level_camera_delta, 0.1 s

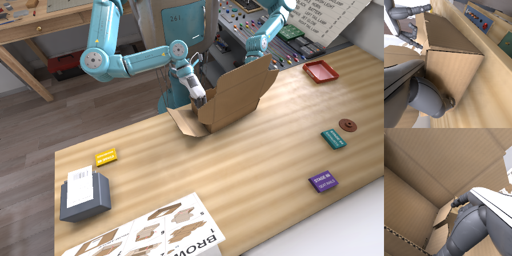R 4 561 462, 6 99 -13, 43 -14 -89, 89, tips 12 -27 116, 15 110 122, 6 43 74. L 222 602 540, 33 80 -51, 80 5 60, 4, tips 12 -42 121, 21 -59 123, 4 -61 124. Base. Camera 1369, -4 84 54, 100 4 0

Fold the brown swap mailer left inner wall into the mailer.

R499504500501500501497t500502501i500496502m500500500 L499503496493501489496t504474486i500514494m501513495 B500500500
